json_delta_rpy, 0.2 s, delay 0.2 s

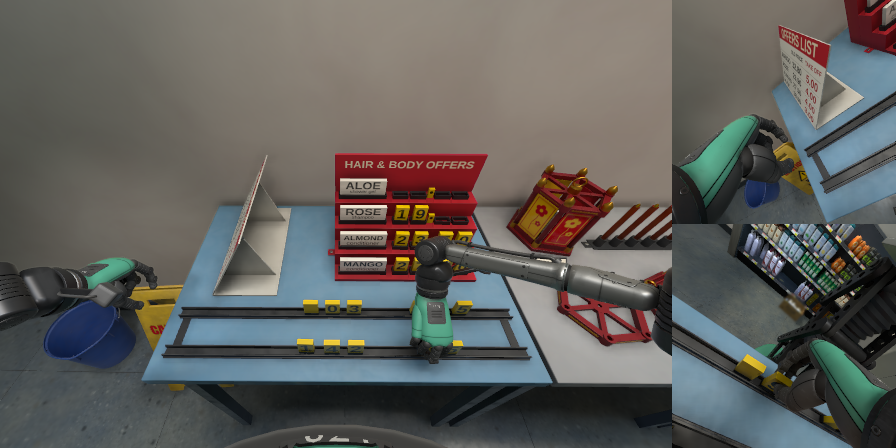R 308 -203 59, 0 0 -100, -100 1 0, 7, tips 15 36 123, 24 57 125, 6 58 125, -10 41 63, -21 39 57. L 346 378 186, 0 0 -100, -100 0 0, 5, tips 15 -39 124, 21 -82 125, 6 -37 72, -10 -40 66, -22 -39 60. Base. Head 0 46. Camera 83 0 669, 69 0 -72, 0 -100 0

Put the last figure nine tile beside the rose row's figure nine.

{"right": {"position": {"x": 8.3, "y": -2.4, "z": 40.3}, "rotation": {"roll": 0.0, "pitch": 0.0, "yaw": -4.9}, "grip": 0.00, "thumb": {"thumb_x": -0.9, "thumb_y": -1.1, "thumb_z": 0.0}, "ring": {"ring_x": 0.1, "ring_y": -0.1, "ring_z": -2.5}, "little": {"little_x": -0.5, "little_y": -0.2, "little_z": -1.5}}, "left": {"grip": 0.05}}
